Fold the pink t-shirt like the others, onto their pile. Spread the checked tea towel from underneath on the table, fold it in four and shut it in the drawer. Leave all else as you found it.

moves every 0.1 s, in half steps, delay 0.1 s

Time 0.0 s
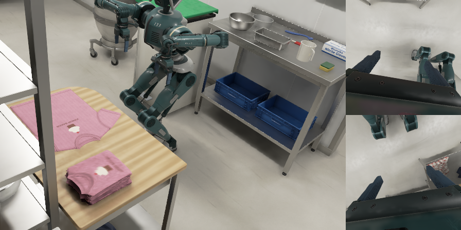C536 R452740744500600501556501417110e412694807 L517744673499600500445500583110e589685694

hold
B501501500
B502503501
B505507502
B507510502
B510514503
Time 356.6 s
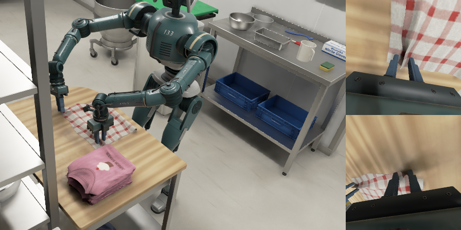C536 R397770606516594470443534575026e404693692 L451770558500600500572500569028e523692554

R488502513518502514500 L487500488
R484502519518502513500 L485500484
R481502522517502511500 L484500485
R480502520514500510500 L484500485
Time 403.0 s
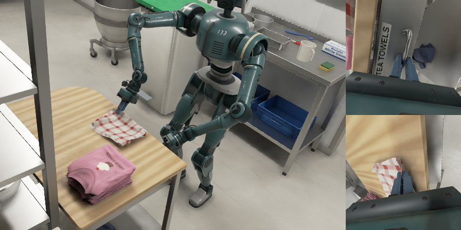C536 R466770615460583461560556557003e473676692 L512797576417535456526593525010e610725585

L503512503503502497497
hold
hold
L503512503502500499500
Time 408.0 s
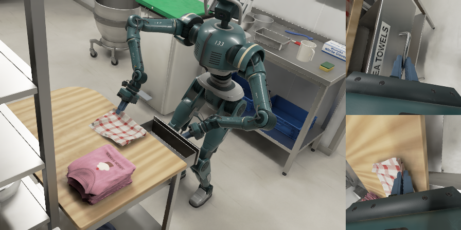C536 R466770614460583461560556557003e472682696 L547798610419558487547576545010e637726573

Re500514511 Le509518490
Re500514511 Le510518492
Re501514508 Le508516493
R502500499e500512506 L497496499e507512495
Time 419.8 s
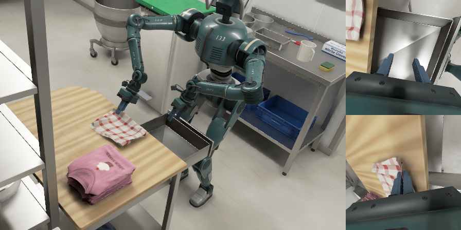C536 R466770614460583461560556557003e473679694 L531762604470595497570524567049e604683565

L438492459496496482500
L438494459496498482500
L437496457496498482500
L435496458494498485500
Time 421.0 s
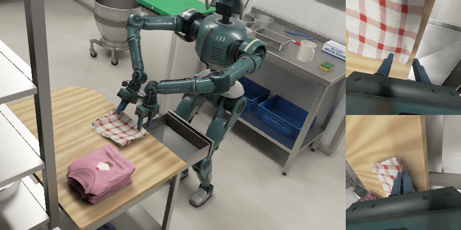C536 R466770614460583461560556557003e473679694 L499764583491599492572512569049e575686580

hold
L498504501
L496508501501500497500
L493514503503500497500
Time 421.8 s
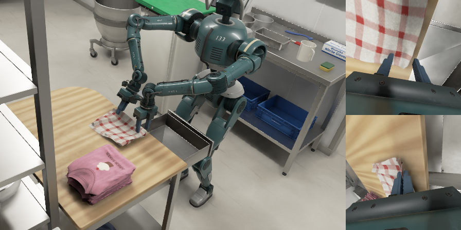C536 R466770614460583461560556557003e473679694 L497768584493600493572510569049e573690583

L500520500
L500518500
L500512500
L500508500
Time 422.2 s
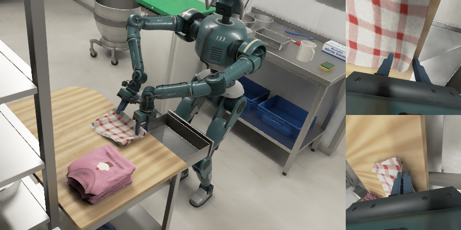C536 R466770614460583461560556557003e473679694 L497772584493600494572509569049e572692583

hold
hold
L499504498500500500493
L496504495500500500487
L493504494
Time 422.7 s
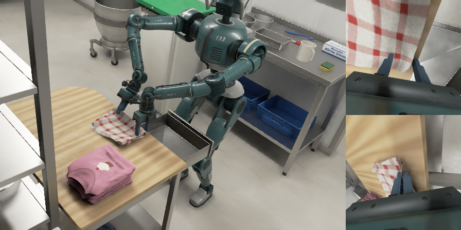C536 R466770615460583461560556557003e473679694 L497772584493600494572509569038e572692584

L493504494500500500490
L494504496
L497504497500500500494
L496504495
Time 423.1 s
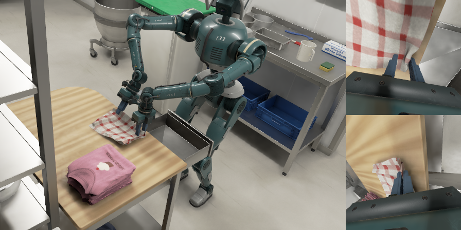C536 R466770615460583461560556557003e473679694 L496772583493600493572510569024e571693585

L496504495500500500493
L496504495
L498504494500500500493
L498504494
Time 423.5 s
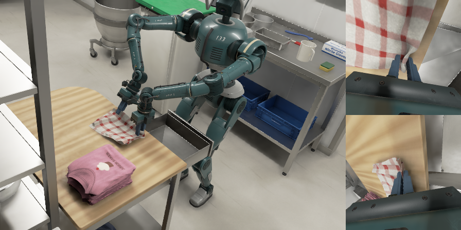C536 R466770614460583461560556557003e473679694 L495772582493600493572510569013e570693585

L497506493499500498495
L495506493
L498508494
hold
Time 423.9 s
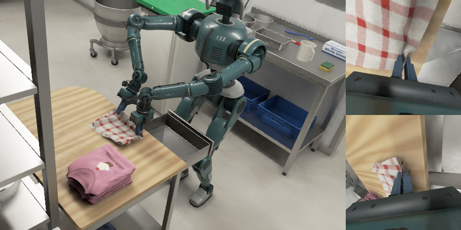C536 R466770614460583461560556557003e473679694 L494771581493600493572510569007e569693586

hold
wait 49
R500492500502500499500 L502498499500498500500
R501482502503500497500e496494508 L504486500498498501500
R503470503506500493500 L505468502497500503500
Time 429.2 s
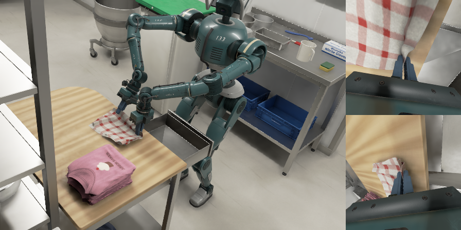C536 R466768615461584462561555558003e472678695 L494770581493599493572510569006e570692586

R504462505508500493500e496484512 L505454507497500503495
R508458504508500493500 L507450508497500503500e516462479
R508454504507500491500 L507450508497500503500
R507452506507500491500 L509450507497500503500
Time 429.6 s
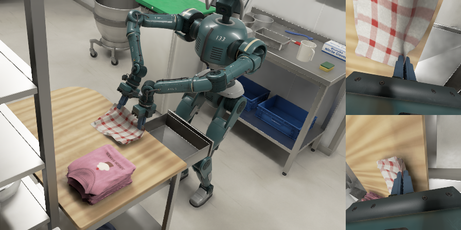C536 R467760616465588467564548560003e472673697 L495760583490599490571514569004e573685581

R509452507508500493500 L511452511
R512452508508500493500 L512452510498500501500
R512452508508500493500 L513452512498500501500
R512452508507500491500 L515454511499500503500
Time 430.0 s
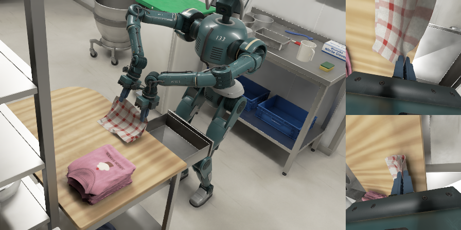C536 R469750617470591472566541563003e472667700 L498750585488599489571516568004e577678579

R512454508508500493500 L518456513
R514452510508500493500e505470507 L519456512498500501500
R516452509508500493500e505470507 L520456514
R518452508507500491500e505474507 L519456512
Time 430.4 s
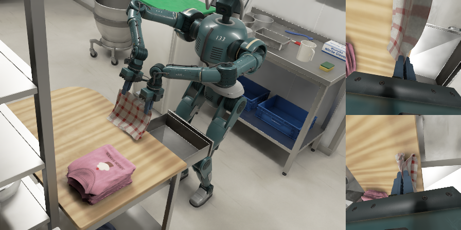C536 R472739619476594477568534565003e472661701 L502741588487598488571518568004e581672576

R520456507507500491500e506476504 L521456509500500500500
R524458502508500493500 L527458503
R528460496506500493500 L531460497e530468489
R534464489506500493500 L534466489e533476485
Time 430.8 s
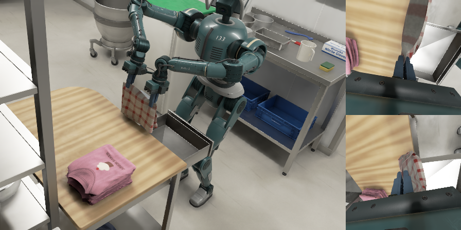C536 R477730620481596482570526567003e474657701 L507732589487598487571518568004e586667574

R537470486506500493500 L537470484e539482483
R542480480506500493500 L540480481e542488482
R543490477504500494500 L543490477e544496481
R544496475505500496500 L544496475e545496483
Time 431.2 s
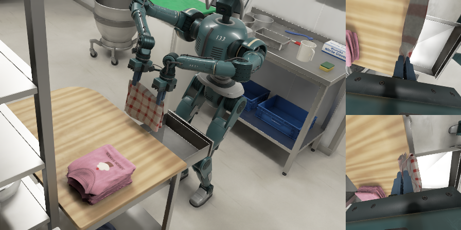C536 R487725615485598486571520568003e477654695 L517727584487598488571518568004e595664570

R543500473503500497500 L543500473502500499500
R543502471503500497500 L541500472
R541502472 L541502472503500497500
R543502471501500497500 L543502471502500495500
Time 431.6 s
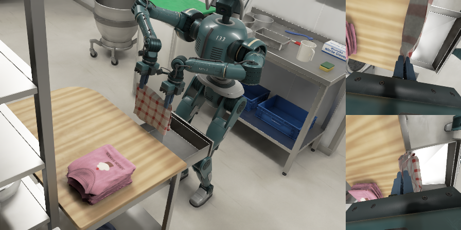C536 R495726610487598488571518568003e481655687 L524727579488599489571517569004e604664567

R542504469503500497500 L543504471
R538512471503500497500 L538512471501500497500
R533522473503500497500e521510464 L533524473503500497500
R526534477502500495500e516516468 L526534477
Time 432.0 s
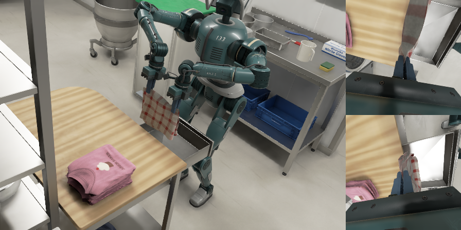C536 R503728604489599490572515568003e485657679 L533730573490599491571514569004e612667565

R519542482 L520540484
R511548489501500497500 L511546489
R502548495501500497500 L504550494501500497500
R497550497503500497500 L498550494e489516500
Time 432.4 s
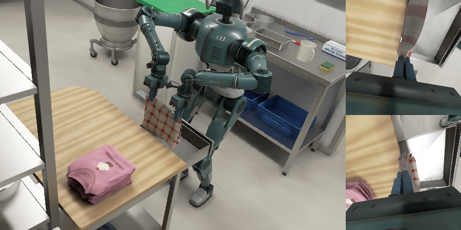C536 R506738601491599491572512568003e486662675 L535739570491599491571513569004e614671564

R496550495 L494548496502500499500
R495540493 L494540496502500499500
R494528496 L497528497
L497514499
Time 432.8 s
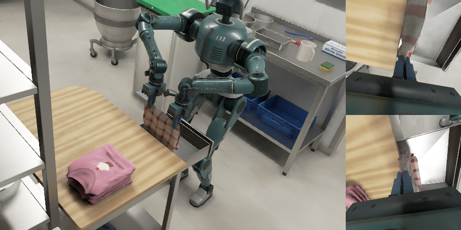C536 R505746600492599493572511569003e487668673 L534748569492599492572511569004e611674564

R500504500
hold
hold
hold
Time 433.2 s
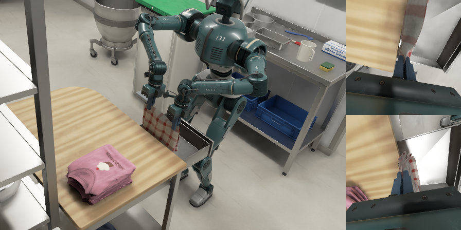C536 R505747600492599492572511569003e487668673 L534748569492599492572511569004e611674564

hold
hold
hold
hold
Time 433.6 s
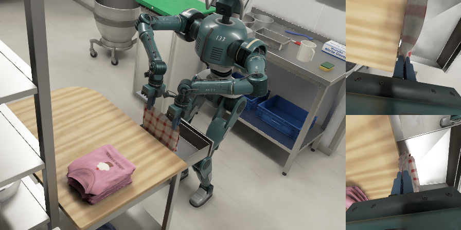C536 R505747600492599492572511569003e487668673 L534748569492599492572511569004e611674564

hold
hold
hold
hold
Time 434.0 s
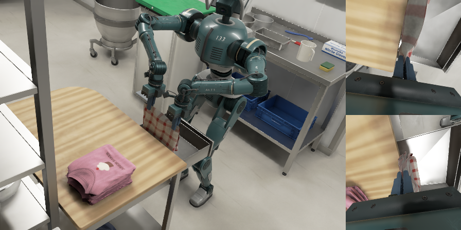C536 R505747600492599492572511569003e487668673 L534748569492599492571511569004e611674564

hold
hold
hold
hold
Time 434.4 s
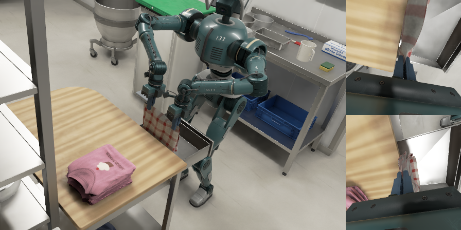C536 R505747600492599492572511569003e487668673 L534748569492599492571511569004e611674564

hold
hold
hold
hold
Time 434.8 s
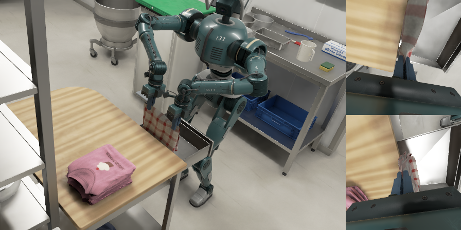C536 R505747600492599492572511569003e487668673 L534748569492599492571511569004e611674564

hold
hold
R497506497502500499500 L497506497
R493514494e505508492 L493514494
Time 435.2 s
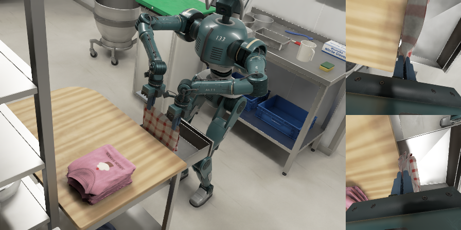C536 R504747600492599493572511569003e487669673 L534749569492599492571511569004e611675564

R490526491e507514489 L492526490502500499500
R490532491501500497500e507518489 L490532491
R491536493 L491536493501500497500
R493536494 L493536494
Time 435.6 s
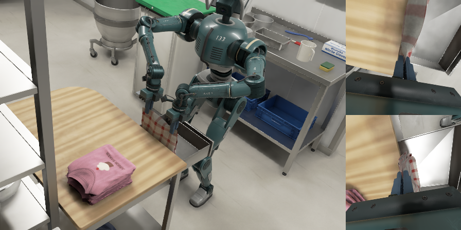C536 R502753598494600494572509569003e488672670 L532755567493600493572510569004e608678564

R497538497 L499538496
R500538500 L500538500
R503536503 L503536503
R507534506 L507534508
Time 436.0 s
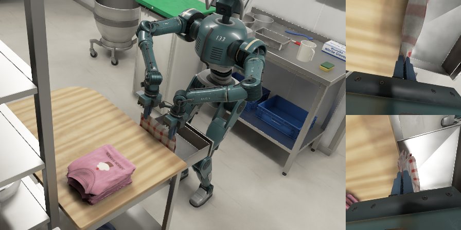C536 R502761598494600494572509569003e489677669 L532763567493600493572509569004e606682565

R514528514502500499500 L516528513502500499500e502504499
R521520522 L522520519e512500498
R524514525501500497500 L526512524502500499500
R526512524501500497500 L527512526
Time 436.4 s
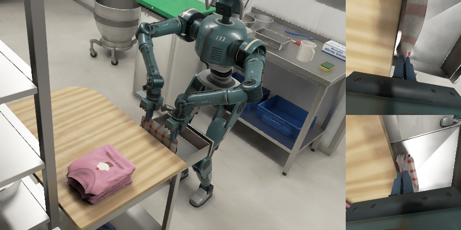C536 R506766602494600494572508569003e488679670 L536767571494600494572509569004e608683564

R526516524503500497500 L524516523501500497500
R526518524 L524518523503500497500
R524520523e500500500 L523518521
R523520521502500499500 L523520521501500497500
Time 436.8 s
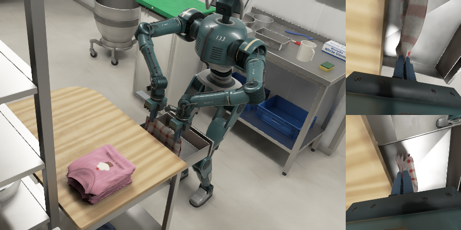C536 R511770607495600496572506569003e487679671 L541771576495600495572507569004e611684564

R525520521503500497500 L522520519501500497500
R526522522 L520520520
R521522522 L520520520502500499500
R521522522502500499500 L520522520
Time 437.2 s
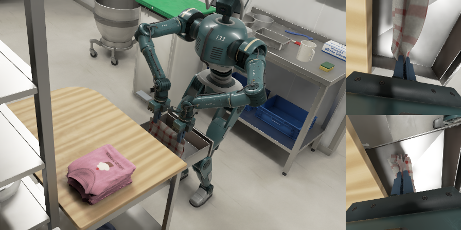C536 R517774612497600497572505569003e487681671 L546775580496600496572506569004e613687564

R520522520 L522522518503500497500
R522524519501500497500 L520524518
R523526521501500497500 L520524520
R522526519501500497500 L520524518502500499500e503508501
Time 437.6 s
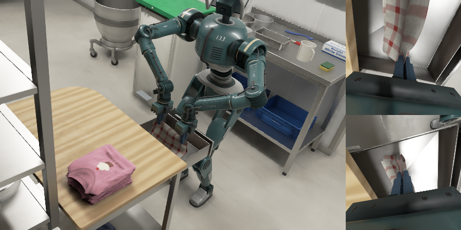C536 R521779616498600498572503569003e487684671 L550780584497600497572504569004e614689564

R520524518503500497500 L519524516e498504501
R520526518e506510493 L519524516503500497500e496506501
R520528520 L517524517e501514502
R520526518502500499500 L517524517
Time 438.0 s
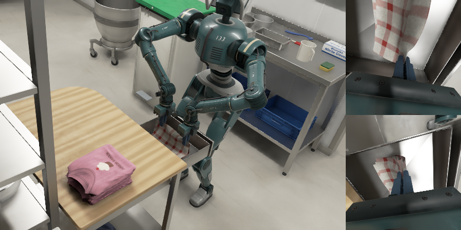C536 R525785620499600499572501569003e488686670 L554786588499600499572501569004e614691564

R520530518 L517526517
R517530517501500497500 L517526517501500497500
R517528517 L517524517
R517528517 L516524515
